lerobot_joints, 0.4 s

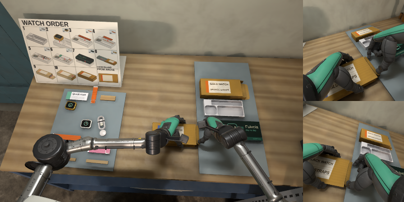R joints 81 86 -73 114 82 -57 48, 505 -322 37, -12 35 -93, 96 -18 -19, 35, tips 14 12 124, 15 81 125, 6 44 74, -10 40 66, -21 39 59. L joints 90 0 -89 86 39 -62 101, 506 -246 28, -3 -48 -88, -100 8 -1, 84, tips 15 7 124, 21 -93 126, 4 -92 126, -12 -91 122, -28 -98 106. Torso joints 172. Base. Camera 186 -154 907, 47 4 -88, 6 -100 -2
{"right_j1.pos": 81.3, "right_j2.pos": 85.9, "right_j3.pos": -72.8, "right_j4.pos": 113.6, "right_j5.pos": 82.1, "right_j6.pos": -56.5, "right_j7.pos": 47.7, "right_grip.pos": 37, "right_thumb_x.pos": 14.1, "right_thumb_y.pos": 11.7, "right_thumb_z.pos": 123.9, "right_index_x.pos": 15.0, "right_index_y.pos": 80.6, "right_index_z.pos": 125.4, "right_middle_x.pos": 6.4, "right_middle_y.pos": 43.5, "right_middle_z.pos": 74.4, "right_ring_x.pos": -9.6, "right_ring_y.pos": 40.3, "right_ring_z.pos": 66.1, "right_little_x.pos": -20.9, "right_little_y.pos": 39.5, "right_little_z.pos": 59.1, "left_j1.pos": 89.8, "left_j2.pos": 0.4, "left_j3.pos": -89.3, "left_j4.pos": 86.4, "left_j5.pos": 39.0, "left_j6.pos": -62.0, "left_j7.pos": 101.2, "left_grip.pos": 88, "left_thumb_x.pos": 15.3, "left_thumb_y.pos": 6.6, "left_thumb_z.pos": 123.7, "left_index_x.pos": 20.6, "left_index_y.pos": -93.1, "left_index_z.pos": 125.6, "left_middle_x.pos": 4.1, "left_middle_y.pos": -92.5, "left_middle_z.pos": 125.7, "left_ring_x.pos": -12.5, "left_ring_y.pos": -91.3, "left_ring_z.pos": 122.0, "left_little_x.pos": -28.2, "left_little_y.pos": -97.9, "left_little_z.pos": 105.8, "t1.pos": 172.1, "forward.pos": 0.0, "left.pos": 0.0, "turn_left.pos": 0.0}

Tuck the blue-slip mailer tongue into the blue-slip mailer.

{"right_j1.pos": 81.0, "right_j2.pos": 84.7, "right_j3.pos": -72.7, "right_j4.pos": 110.9, "right_j5.pos": 85.8, "right_j6.pos": -56.7, "right_j7.pos": 40.9, "right_grip.pos": 20, "right_thumb_x.pos": 21.1, "right_thumb_y.pos": 20.7, "right_thumb_z.pos": 123.9, "right_index_x.pos": 15.7, "right_index_y.pos": 81.2, "right_index_z.pos": 125.5, "right_middle_x.pos": 6.4, "right_middle_y.pos": 43.5, "right_middle_z.pos": 74.5, "right_ring_x.pos": -9.6, "right_ring_y.pos": 40.3, "right_ring_z.pos": 66.2, "right_little_x.pos": -20.7, "right_little_y.pos": 39.5, "right_little_z.pos": 59.2, "left_j1.pos": 89.6, "left_j2.pos": 0.3, "left_j3.pos": -89.1, "left_j4.pos": 86.0, "left_j5.pos": 40.0, "left_j6.pos": -61.6, "left_j7.pos": 100.8, "left_grip.pos": 73, "left_thumb_x.pos": 15.0, "left_thumb_y.pos": -31.5, "left_thumb_z.pos": 123.7, "left_index_x.pos": 20.5, "left_index_y.pos": -71.2, "left_index_z.pos": 125.6, "left_middle_x.pos": 4.5, "left_middle_y.pos": -80.9, "left_middle_z.pos": 124.4, "left_ring_x.pos": -12.1, "left_ring_y.pos": -84.7, "left_ring_z.pos": 121.9, "left_little_x.pos": -29.2, "left_little_y.pos": -95.8, "left_little_z.pos": 106.9, "t1.pos": 171.7, "forward.pos": 0.0, "left.pos": 0.0, "turn_left.pos": 0.0}
